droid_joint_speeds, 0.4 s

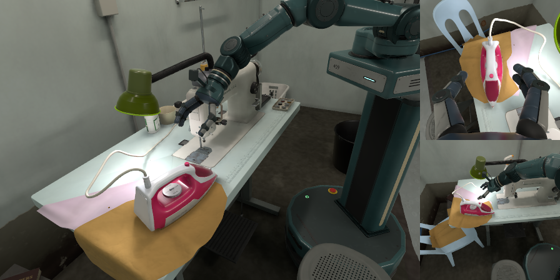R joints -66 74 67 54 65 32 2, 706 156 217, 67 38 -64, 50 -86 0, 75, tips 0 -45 123, 10 44 124, -10 45 123. Torso joints 738. Camera 762 733 512, -15 -85 -51, -97 22 -7

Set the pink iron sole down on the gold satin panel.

[-0.02, 0.03, -0.02, 0.02, 0.00, 0.00, -0.01, 0.29, 0.000, 0.000, 0.000, 0.000, 0.000, 0.000, 0.000, 0.000, 0.000, 0.000]
